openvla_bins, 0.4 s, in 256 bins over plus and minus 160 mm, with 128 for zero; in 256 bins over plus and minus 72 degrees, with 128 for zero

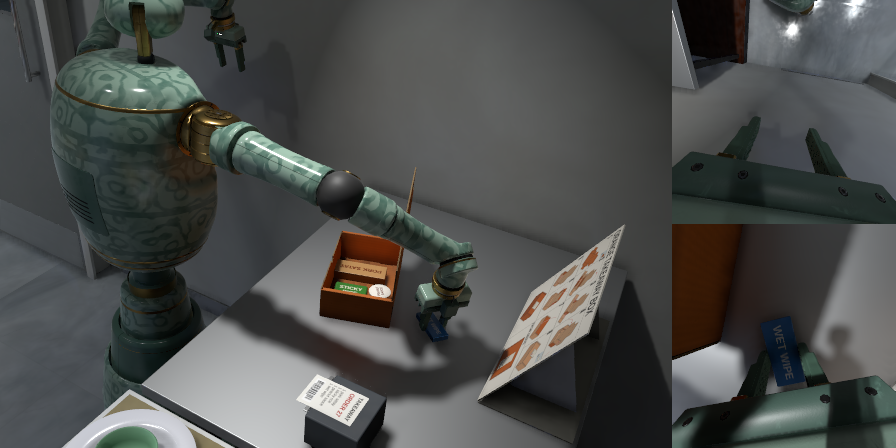R 222 226 1439, -12 72 68, 95 -11 29, 39. L -310 -476 1882, 7 75 66, -83 -32 46, 64. Base. Camera 980, 6 -84 -54

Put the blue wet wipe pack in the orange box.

115 120 68 128 122 124 83 128 128 128 128 128 128 148 128 128 128
